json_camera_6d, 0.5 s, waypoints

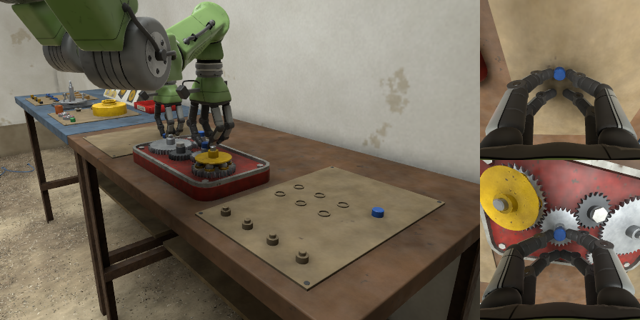R -67 -44 837, 0 95 33, -78 -20 60, 14, tips 18 -15 146, 18 15 146, -18 6 143, -18 -6 143. L -221 -90 1134, 1 95 33, -63 -25 74, 16, tips 18 15 147, 18 -17 148, -18 -13 146, -18 13 147. Base. Camera 1082, -1 -95 -32
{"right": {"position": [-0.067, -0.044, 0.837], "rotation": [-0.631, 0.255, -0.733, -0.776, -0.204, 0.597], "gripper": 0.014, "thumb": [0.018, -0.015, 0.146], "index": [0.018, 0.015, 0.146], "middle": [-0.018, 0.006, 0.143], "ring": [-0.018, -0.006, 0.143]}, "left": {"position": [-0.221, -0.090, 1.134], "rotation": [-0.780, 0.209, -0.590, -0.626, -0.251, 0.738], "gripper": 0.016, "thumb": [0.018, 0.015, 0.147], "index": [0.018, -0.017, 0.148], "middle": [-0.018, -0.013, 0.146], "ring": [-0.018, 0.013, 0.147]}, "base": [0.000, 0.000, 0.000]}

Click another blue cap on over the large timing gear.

{"right": {"position": [-0.067, -0.047, 0.836], "rotation": [-0.631, 0.255, -0.732, -0.776, -0.202, 0.598], "gripper": 0.001, "thumb": [0.018, -0.004, 0.141], "index": [0.018, -0.002, 0.139], "middle": [-0.018, -0.001, 0.140], "ring": [-0.018, 0.001, 0.140]}, "left": {"position": [-0.221, -0.089, 1.135], "rotation": [-0.780, 0.208, -0.590, -0.626, -0.251, 0.739], "gripper": 0.000, "thumb": [0.018, 0.004, 0.141], "index": [0.018, 0.000, 0.140], "middle": [-0.018, -0.001, 0.140], "ring": [-0.018, 0.001, 0.141]}, "base": [0.000, 0.000, 0.000]}
